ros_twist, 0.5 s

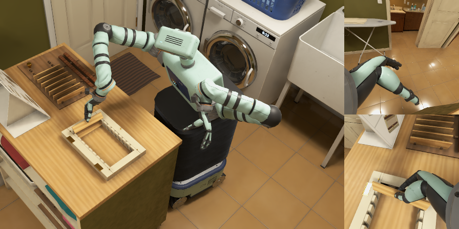R 633 -40 69, 51 56 -65, 6 -78 -63, 0, tips 13 33 104, 13 48 105, 5 37 56. L 371 399 255, 72 2 -69, 26 -93 25, 81, tips 13 10 103, 18 -89 104, 3 -89 105. Base. Camera 1101 1128 1505, -43 -52 -74, -83 55 10

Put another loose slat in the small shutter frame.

right_twist: {linear: {x: 0.000, y: 0.003, z: -0.004}, angular: {x: 0.01, y: 0.00, z: 0.01}}
right_gripper: {position: 0.000}
right_thumb: {thumb_x: 0.000, thumb_y: 0.000, thumb_z: 0.000}
right_index: {index_x: 0.000, index_y: 0.000, index_z: 0.000}
right_middle: {middle_x: 0.000, middle_y: 0.000, middle_z: 0.000}
left_twist: {linear: {x: 0.000, y: 0.000, z: 0.000}, angular: {x: 0.00, y: 0.00, z: 0.00}}
left_gripper: {position: 0.081}
left_thumb: {thumb_x: 0.000, thumb_y: 0.000, thumb_z: 0.000}
left_index: {index_x: 0.000, index_y: 0.000, index_z: 0.000}
left_middle: {middle_x: 0.000, middle_y: 0.000, middle_z: 0.000}
cmd_vel: {linear: {x: 0.000, y: 0.000}, angular: {z: 0.000}}
